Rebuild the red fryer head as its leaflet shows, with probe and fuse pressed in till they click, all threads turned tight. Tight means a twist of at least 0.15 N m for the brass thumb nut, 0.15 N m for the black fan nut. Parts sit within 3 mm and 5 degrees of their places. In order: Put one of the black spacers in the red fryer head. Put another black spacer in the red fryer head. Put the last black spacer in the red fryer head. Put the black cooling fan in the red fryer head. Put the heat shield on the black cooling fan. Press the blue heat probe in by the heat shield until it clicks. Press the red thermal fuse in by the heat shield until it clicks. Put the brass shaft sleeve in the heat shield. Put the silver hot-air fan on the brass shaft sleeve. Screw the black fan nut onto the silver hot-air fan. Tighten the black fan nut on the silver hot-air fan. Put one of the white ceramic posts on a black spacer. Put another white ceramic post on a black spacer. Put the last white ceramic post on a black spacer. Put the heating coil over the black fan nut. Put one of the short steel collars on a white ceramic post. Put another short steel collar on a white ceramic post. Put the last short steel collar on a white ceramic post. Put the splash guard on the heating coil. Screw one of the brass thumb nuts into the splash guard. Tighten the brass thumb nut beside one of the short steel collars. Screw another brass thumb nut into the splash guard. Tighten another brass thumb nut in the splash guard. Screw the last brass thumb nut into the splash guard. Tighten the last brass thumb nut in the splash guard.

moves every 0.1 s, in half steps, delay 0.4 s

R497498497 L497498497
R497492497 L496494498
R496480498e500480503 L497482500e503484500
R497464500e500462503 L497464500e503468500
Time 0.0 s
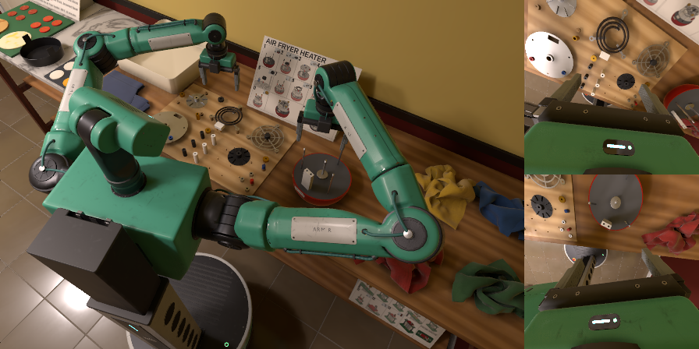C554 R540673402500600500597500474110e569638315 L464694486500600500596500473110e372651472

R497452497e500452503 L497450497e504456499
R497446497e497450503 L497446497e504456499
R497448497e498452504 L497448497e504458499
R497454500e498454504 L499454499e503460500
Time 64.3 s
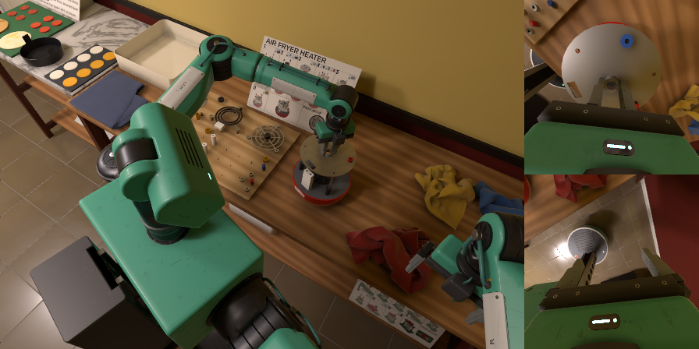C554 R580651294499600500567501426110e557616205 L555708421499600500597501524027e468642453

hold
hold
hold
hold
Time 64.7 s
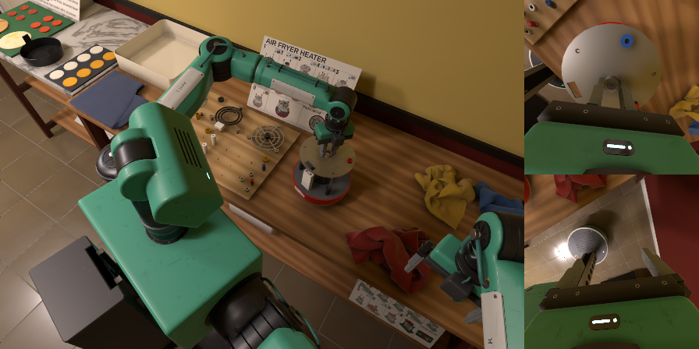C554 R580651294500600500567501426110e557616205 L555710421499600500597501524027e468643454

hold
L496498501
hold
hold
L496496501
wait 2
L494528500e504508499
L494560500
L496580501
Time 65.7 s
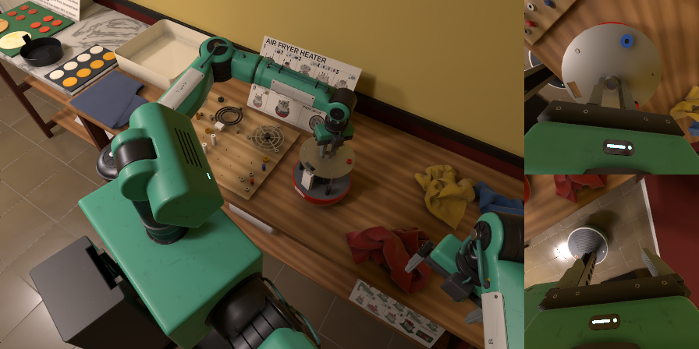C554 R580651294500600500567501426110e557616205 L554710421499600500597501524027e468643454

L494574500
L494558500
L494536500
L494516500
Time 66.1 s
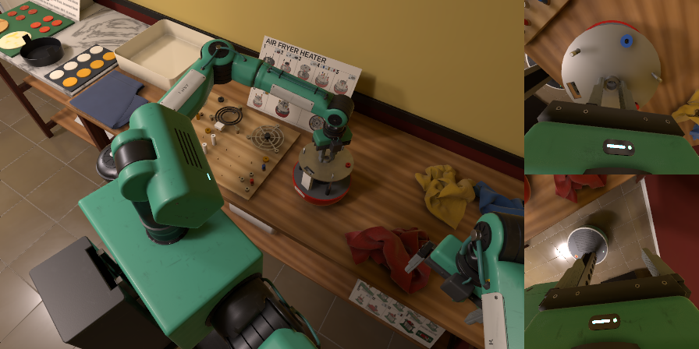C554 R580651294500600500567501426110e557616205 L554720421500600500597500525028e469647454

hold
hold
hold
L494504500503500500500
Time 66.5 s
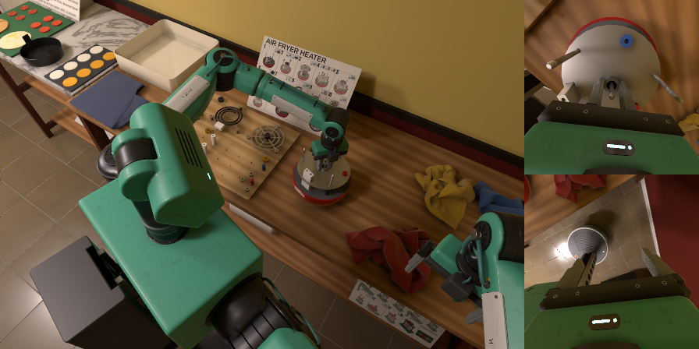C554 R580651294500600500567501426110e557616205 L554729421499600500597501525028e470652454

L496504498506500500500
L496504498508500500500
L497502500508500500500
hold
hold
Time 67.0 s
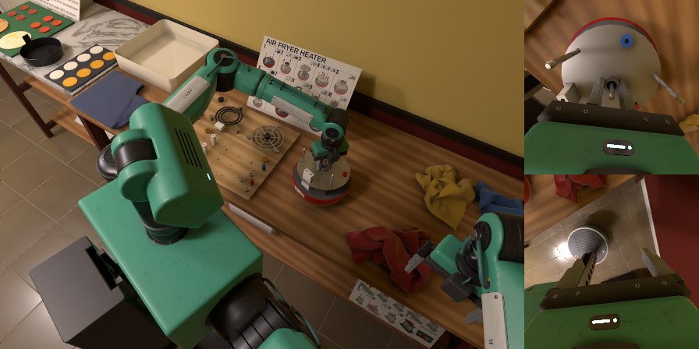C554 R580651294500600500567501426110e557616205 L554729421499600502597500525027e471652453

L497498500500500500500
hold
L497500500500500500515
Le503496497
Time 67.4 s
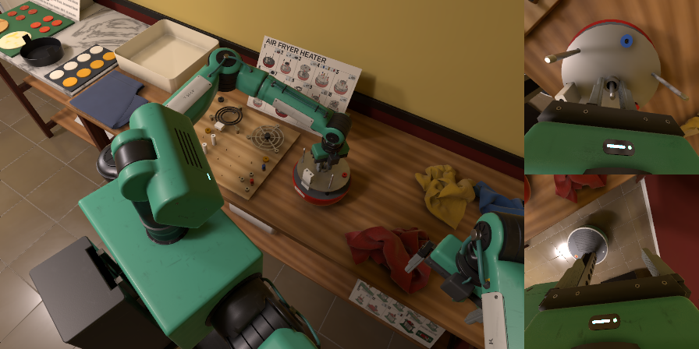C554 R580651294500600500567501426110e557616205 L554729421498600507597500525027e472651452

hold
hold
hold
hold
R496498501
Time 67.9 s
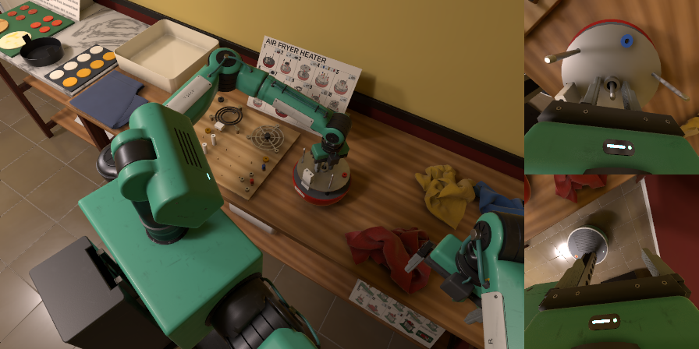C554 R580651294500600500567501426110e557616205 L554730421498600507597500525042e472650452

R494500505504504502500
R491504511508508506500
R486508518514514509500e502510496
R483510526520520514500e502514493
R478510536524528521500e505520490
R473510545530534527500e508526491
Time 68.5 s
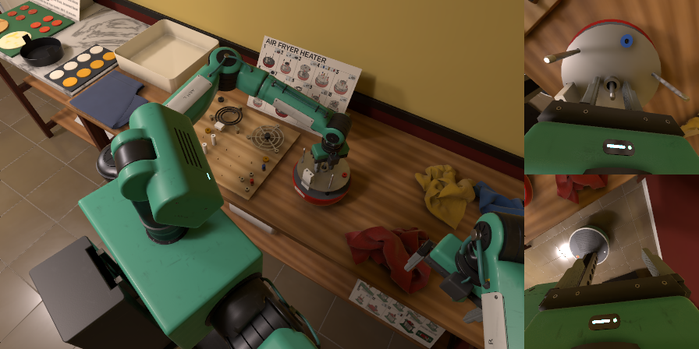C554 R579651295498600503565504424110e557617205 L554730421498600507597500525042e472650452

R470506554533540535500e506532489
R468498560536546543500e508538488
R468490566537550553500e512544489
R470478572536554562500e515550490
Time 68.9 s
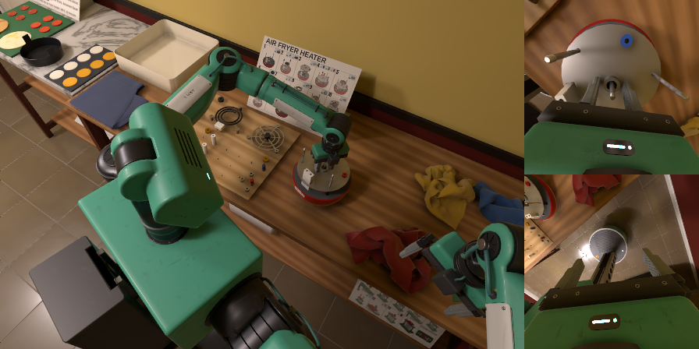C554 R575654302486597522547526416110e558621203 L554730421498600507597500525042e472650452

R474466574534558571500e516554491
R483454574532560584500
R493444573530558597500
R506438570526556605500e524564503
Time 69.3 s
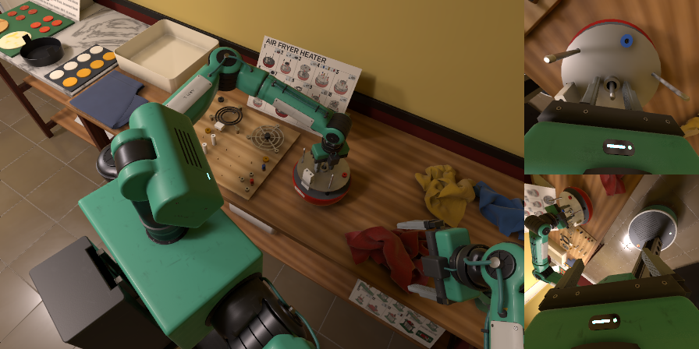C554 R570652316467577554500557418110e560630200 L554730421498600507597500525042e472650452

R523436565522554615500e527568506
R538440560517548624500e530566513
R551448554514542633500e532564517
R564464550509536637500e534564523
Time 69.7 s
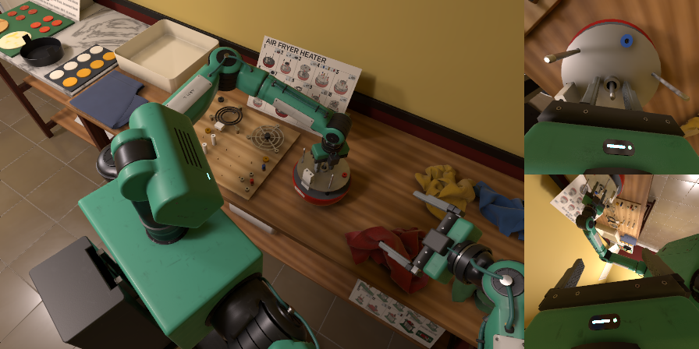C554 R569641331458535583431547445110e563642199 L554730421498600507597500525042e472650452

R572484548506530639500e534560529
R576508550505524641500e536556532
R574530550502520640500e539552538
R565554549498518639500
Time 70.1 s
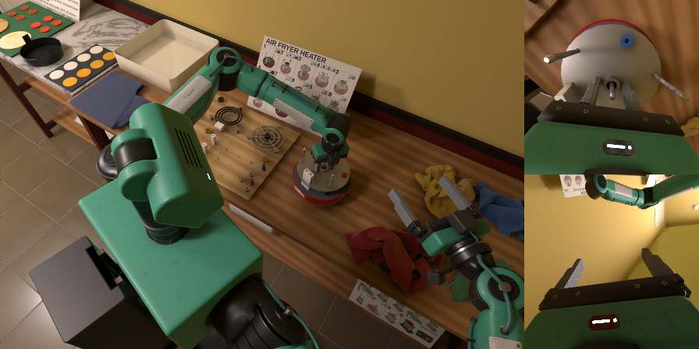C554 R580631343475492597409467474110e569655202 L554730421498600507597500525042e472650452

R552574550496518634500
R537590550493518627500
R520604546489516620500e533530546
R505608541485516612500e531514544
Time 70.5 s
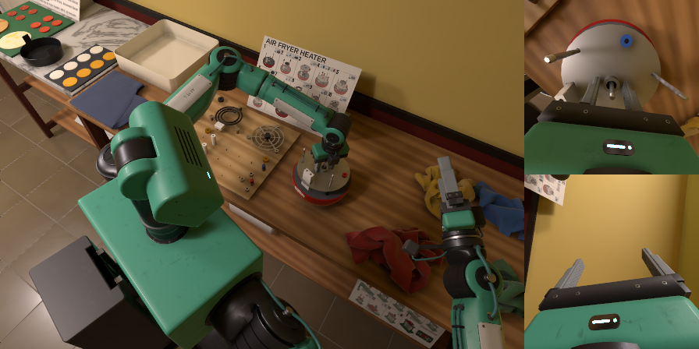C554 R597637353507481598478404483110e576664209 L554730421498600507597500525042e472650452

R491610535483518604500e530512546
R477608528480520592500e528514550
R468602521478520581500e526512547
R464592513477520571500e523508541
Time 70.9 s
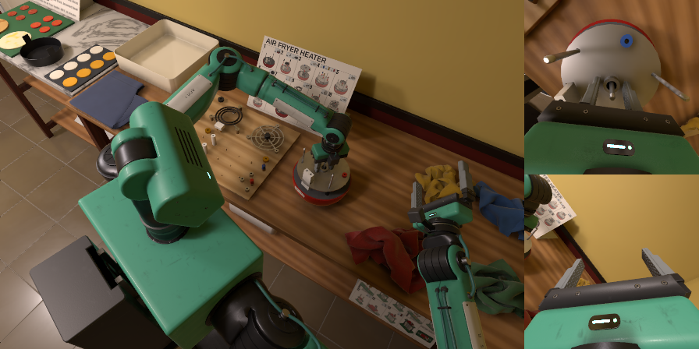C554 R603658363527504596560421486110e583671218 L554730421498600507597500525042e472650452

R463582506478518560500e519506537
R463570501479516548500e516502534
R466556498481514539500e515500529
R473542497484512530500e513498526
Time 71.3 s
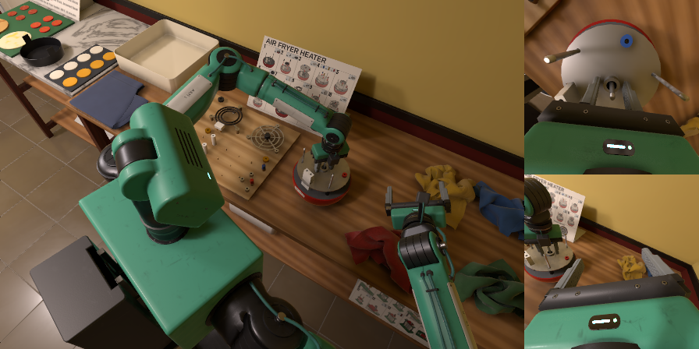C554 R597680368529535589593469482110e588673227 L554730421498600507597500525042e472650452

R478530496487510522500e509504519
R485518498492506512500e506502513
R490508498497502505500
hold
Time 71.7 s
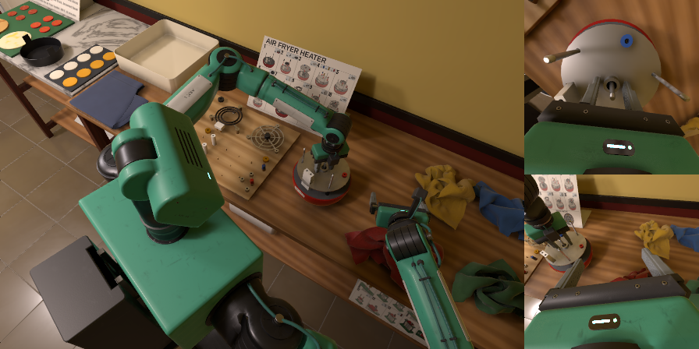C554 R591693367524555580597495474110e591673232 L554730421498600507597500525042e472650452

hold
hold
hold
hold
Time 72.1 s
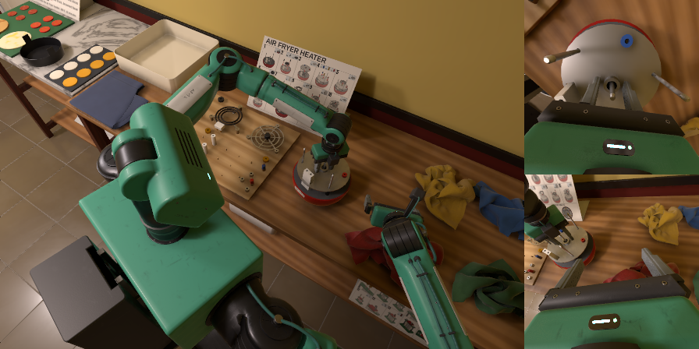C554 R589696367523559577596500472110e591673233 L554730421498600507597500525042e472650452

R494496500
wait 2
L497492500
L497462500
L497426500
L497404500e492450497
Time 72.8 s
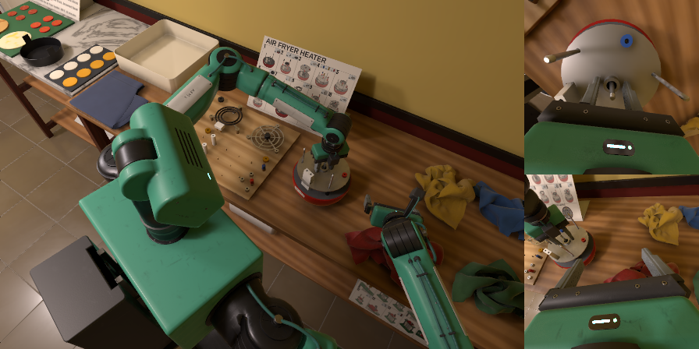C554 R589696367523559577596500472110e591673233 L554730421498600507597500525042e472650452

L493400501
L480410504
L464424511499502499500
L439430519497504500500
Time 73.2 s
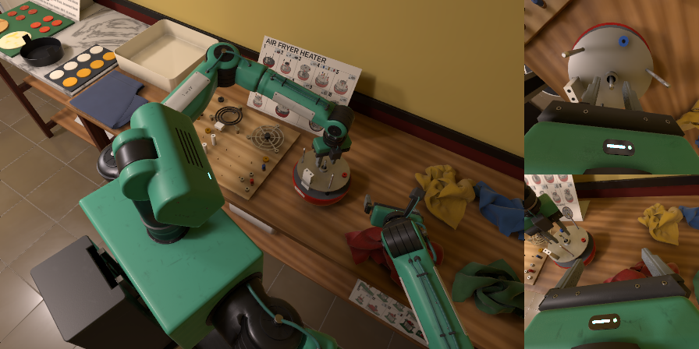C554 R589696367523559577596500472110e591673233 L554717421498600507597500525042e470644452

R491496505500500500460 L421428525497504500500
R473496527500500500460 L406436530497504500500e410470529
R452498551500500500460 L399450531497504500488
R435500571499500499476 L393472533
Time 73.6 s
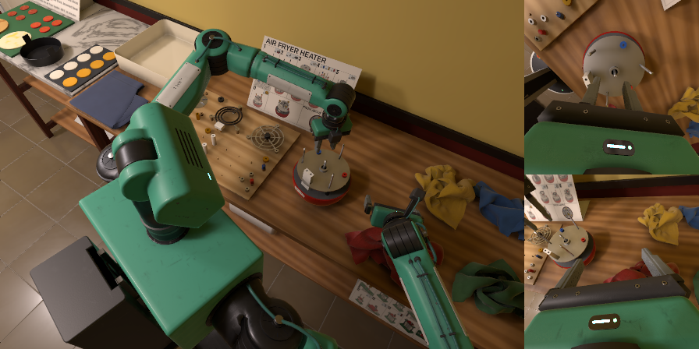C554 R589696367523559577596500472110e591673233 L548700423499600506597499523042e462636455

R429502579 L393496536497504500500
R424502581e521528626 L399528534497504500500
R424504581e512528628 L409558527497504503500
R426506579e504526628 L428582518497504503500
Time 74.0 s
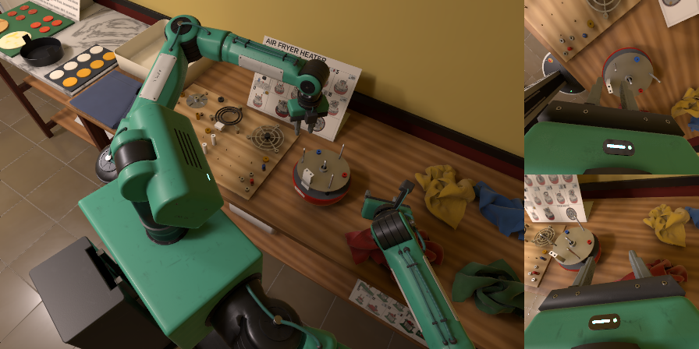C554 R581696376523559577596500472052e596677246 L527689430500600505598499521030e441631462

R427510578e496526624 L447598515497504500500
R427512578e487524621 L464606511497504500500
R427518578e479526618 L473610506
R430524575e472526610 L481612503499504499500
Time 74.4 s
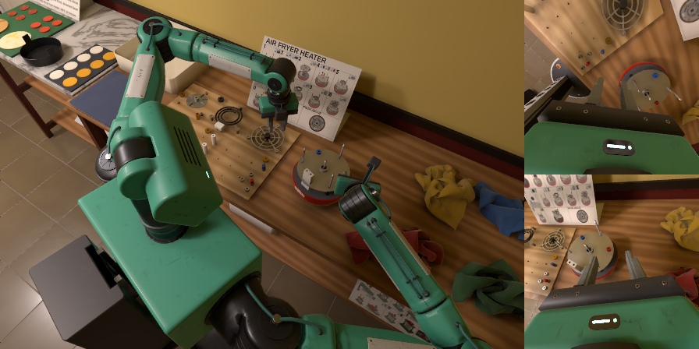C554 R566697394523560577596500472052e599683273 L509700436500600503598500518030e422639466

R434532570e467528599 L487610501499504499500e504546504
R444544558e466534573 L493596498497504500500
R460556539e470538545 L497574497
R481558517e481538514 L500542497
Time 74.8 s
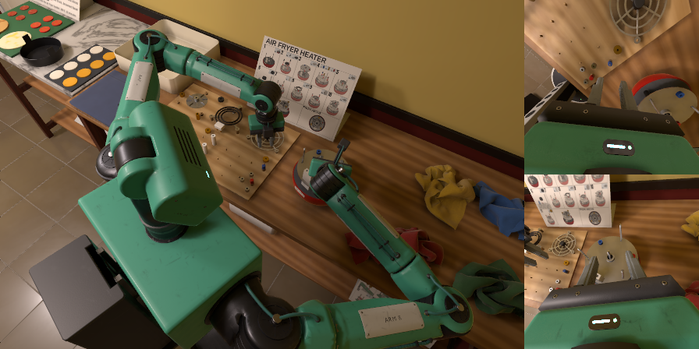C554 R551701411523560577596500472052e595688298 L503724438500600501599500515030e417649468

R494556502e488534495
R499552496e491530487
R499548496e492526488
R500530497e496516493
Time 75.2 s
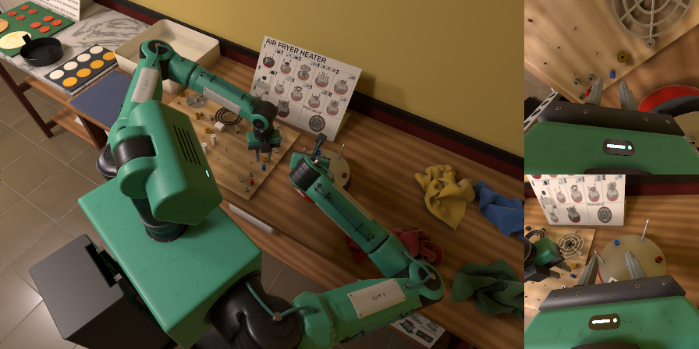C554 R542713421523560577596499472052e589696309 L502740438500600499599500514030e419656469

hold
hold
hold
hold
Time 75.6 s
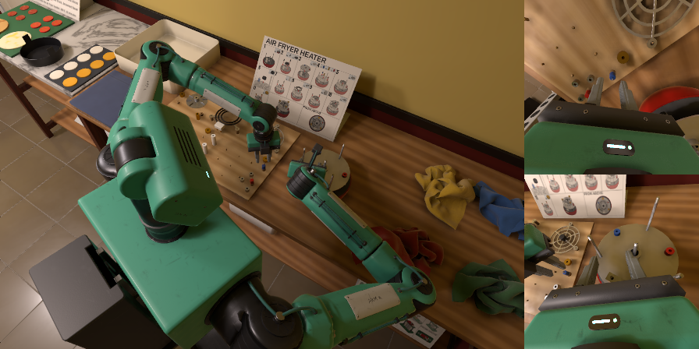C554 R542722420523559577596500472052e587701307 L502740438500600499599500514030e419656469

hold
R502498496 L502498496
R503498495
L502498496
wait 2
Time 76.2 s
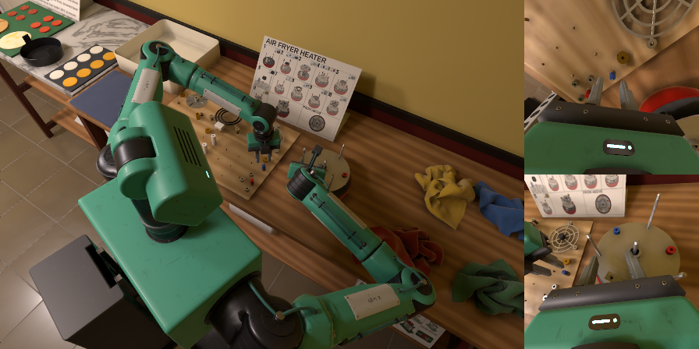C554 R542722420523559577596500472052e588701307 L502740438500600499599500514030e419656469

R500508497 L500516497
R500518497 L500532497
R500522497 L500536497
R500518497 L499532499
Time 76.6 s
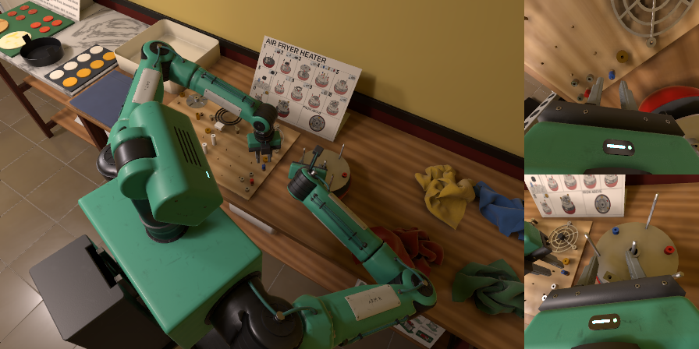C554 R543722420523559577596500472052e588701306 L502740438500600499599500514030e419656469

R500516497 L500528497
R500514497 L499526496
R500512497 L500516497
R500512497 L499504499
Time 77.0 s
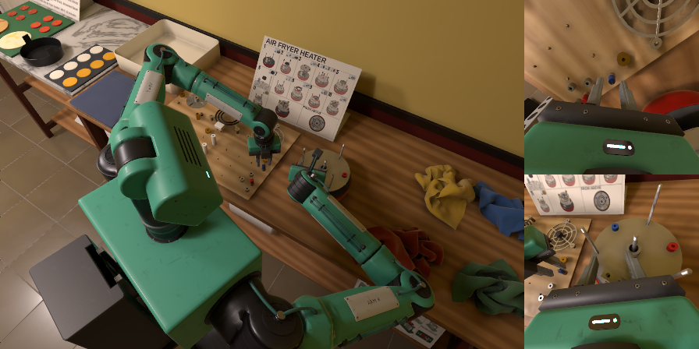C554 R543726420523559577596500472052e587703305 L503747438500600499599500514030e421660469

hold
R500512497499500501500 L499498499500500500470
hold
hold
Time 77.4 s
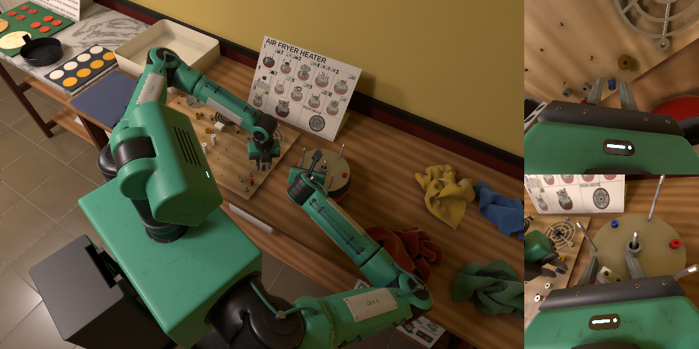C554 R543728420523559578596500472052e586705304 L502751438500600499599500514030e422662469

hold
hold
hold
hold
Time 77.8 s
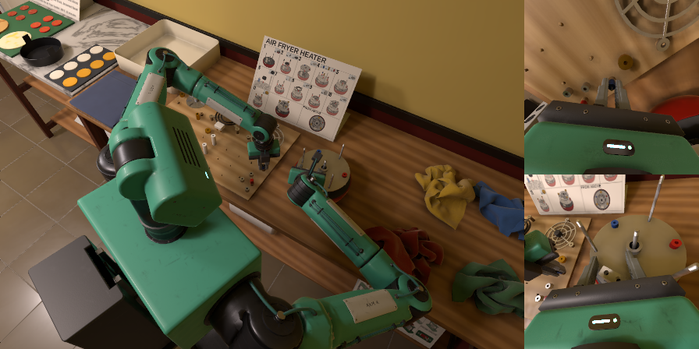C554 R543728420523558578596500472052e586705304 L502751438500600499599500514013e421662469

hold
L500500500
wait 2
L501474499
L501444499
L503416497e492456500
L506400498
L513390499
L521390500
L537394499
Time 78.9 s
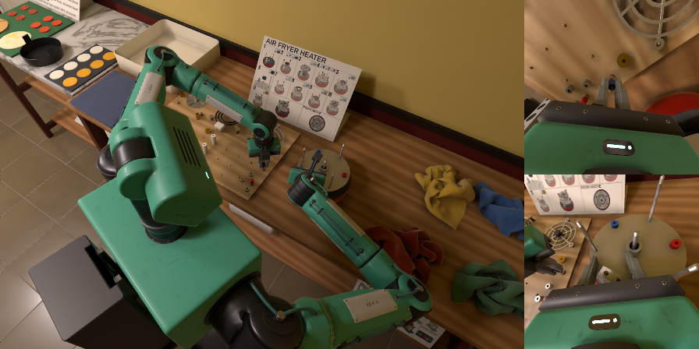C554 R543728420523558578596500472052e586705304 L503744438500600499599500514013e420657469

L551402500e542456492
L572420500e563458489
L591440502e582468486
L602472503
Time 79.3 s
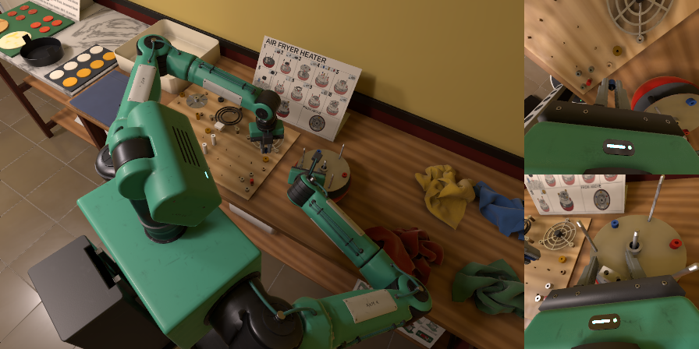C554 R543728420523558578596500472052e586705304 L506721438500600499599500514013e420648468

L607502503
L606528502
R500512497 L600544504
L586560504e587532474
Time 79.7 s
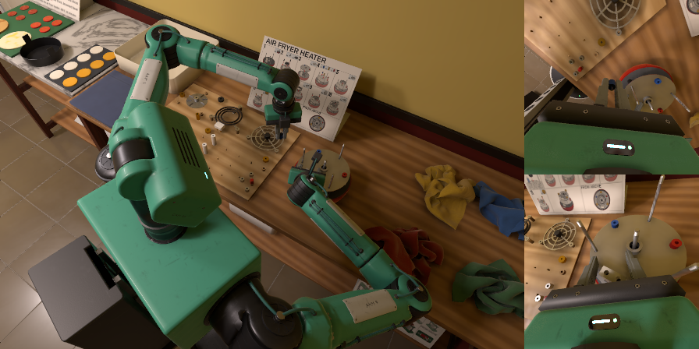C554 R543728420523558578596500472052e586705304 L522706439500600499599500514013e436641465

L572566503
L544558501
L517546501
L501526501
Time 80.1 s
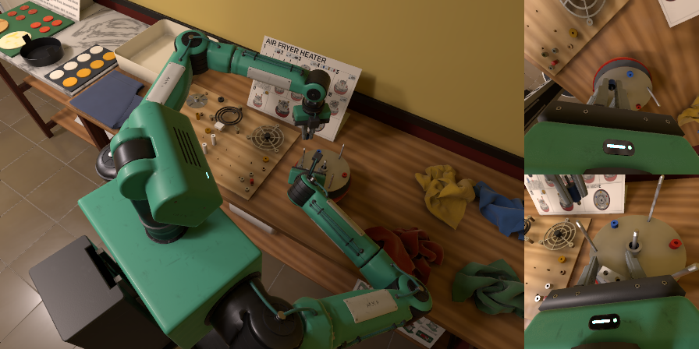C554 R543728420523558578596500472052e586705304 L544712439499600499599501514013e456646460

L497510500
hold
hold
L499508499
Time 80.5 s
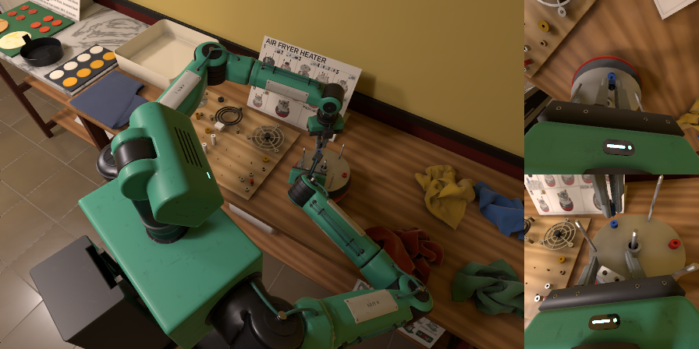C554 R543728420523558578596500472052e586705304 L552723439500600499599500514013e462651458

L497516497499500501500
L497520497
L499520499
L499528499
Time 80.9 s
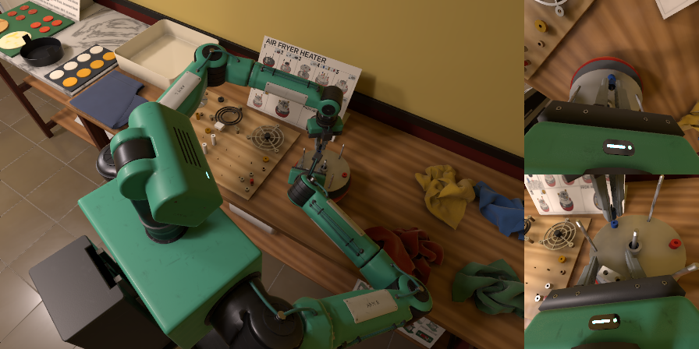C554 R543728420523558578596500472052e586705304 L552724439500600499599500514013e462651458

L499532499
L499530499
L499524499
hold
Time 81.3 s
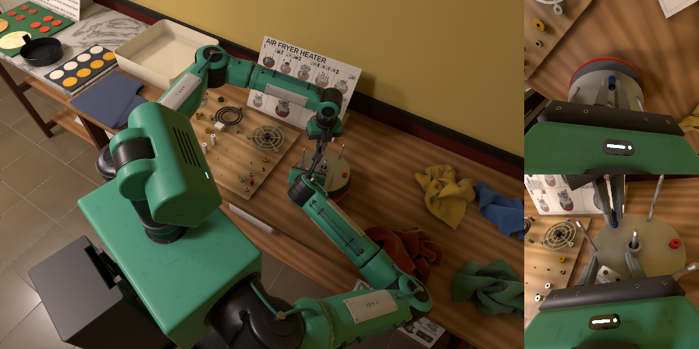C554 R543728420523558578596500472052e586705304 L552726439500600499599500514013e463653458

hold
L499516499
L499510499
L499502499e501496499
L497496500
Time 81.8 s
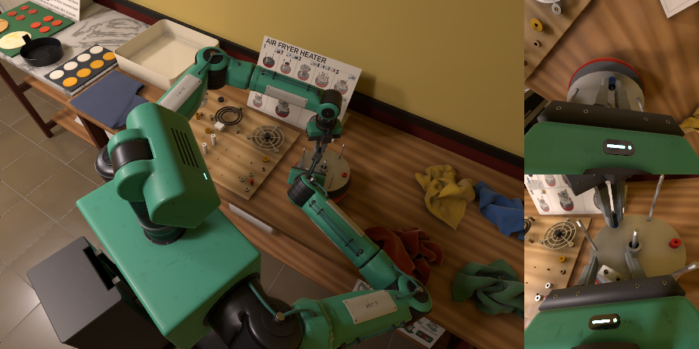C554 R543728420523558578596500472052e586705304 L552727439500600499599500514013e463654458

L499494499
hold
hold
L499496499500500500514
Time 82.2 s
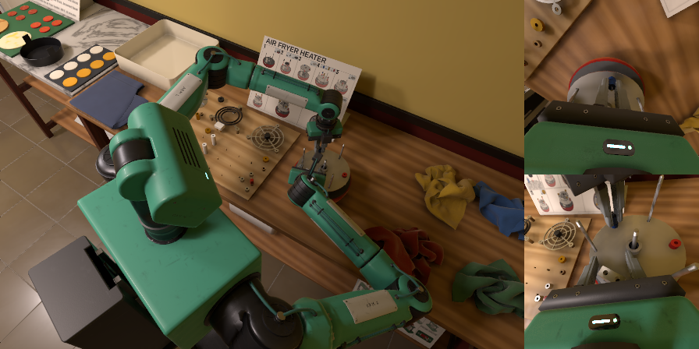C554 R543728420523558578596500472052e586705304 L552727439500600499599501514013e463653458

hold
hold
hold
hold
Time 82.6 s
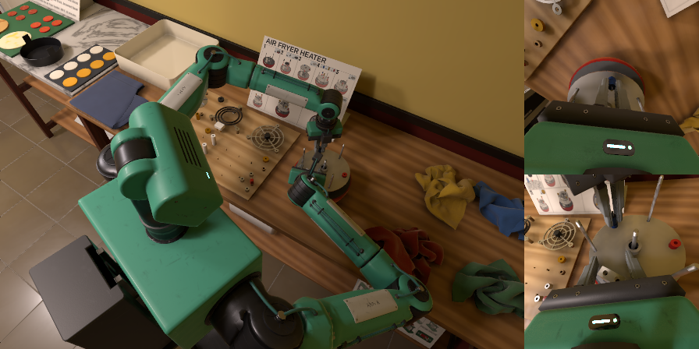C554 R543728420523558578596500472052e586705304 L552727439500600499599500514023e463652458

hold
L499464499500502500500
L493430498
L474414491500506500500e476456506
L447422483500512500500e455456513
L423440477500514500500e439466519
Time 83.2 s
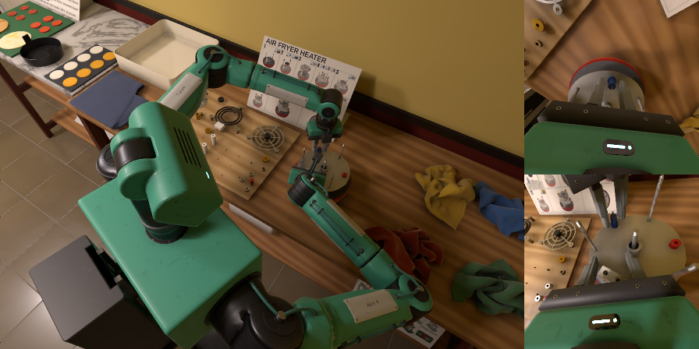C554 R543728420523558578596500472052e586705304 L552726439499600499599501513027e462651458

L407460473500514500500e426478523
L398482470500514500500e419490524
L396496467500514500504e419498521
L396510467500514500500e420506518
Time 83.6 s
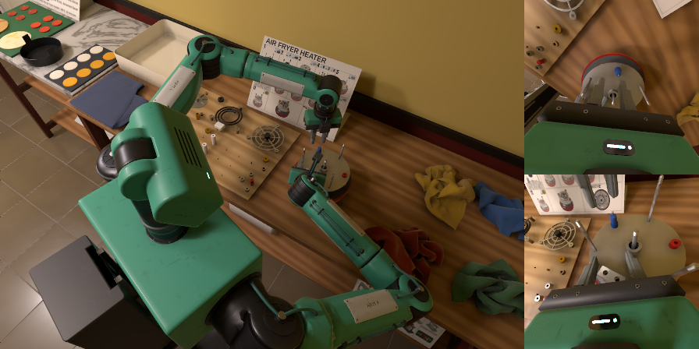C554 R543728420523558578596500472052e586705304 L545709437500600499600500507027e453642461

L397524469500514500500e424512514
L400538469499514501500
L405550472500514503500
L415564474500514503500
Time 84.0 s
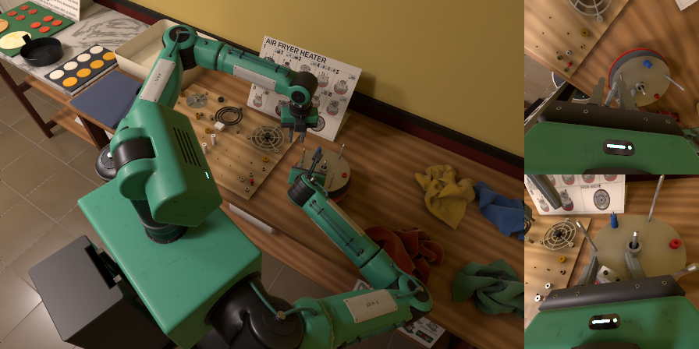C554 R543728420523558578596500472052e586705304 L523706431501600500600499497031e435641465

L428576476500514500500
L442588480500514500500e469540504
L458594486500514500500e484538503
L476586492500512500500
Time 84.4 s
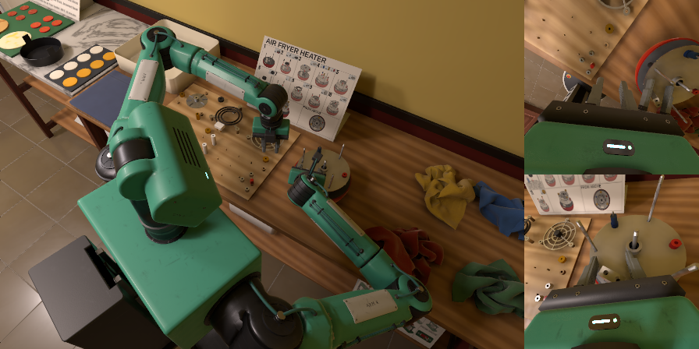C554 R543728420523558578596500472052e586705304 L503715425500600500599500487031e420646468

L489570494500508500500
L497542497
hold
hold
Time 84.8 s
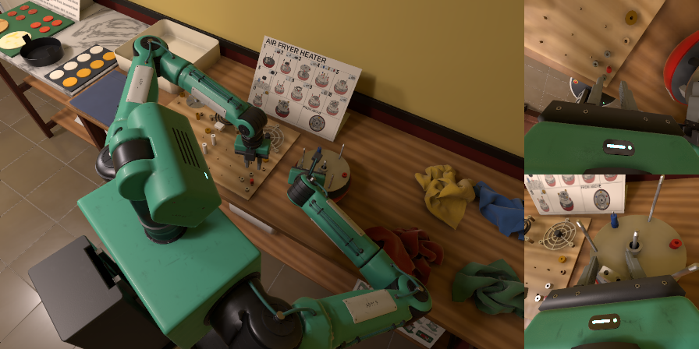C554 R543728420523558578596500472052e586705304 L492733422501600500597499477031e415655469

hold
L499498499
L499502499
L501516499
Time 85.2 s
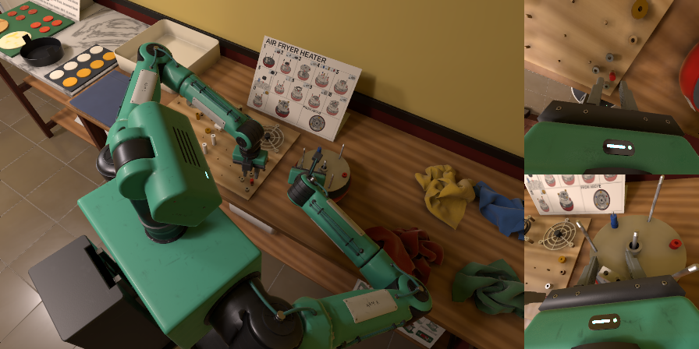C554 R543728420523558578596500472052e586705304 L491741421501600500597499475031e416658469

L503530497
L503534497
L500530497
L499526499
L499522499
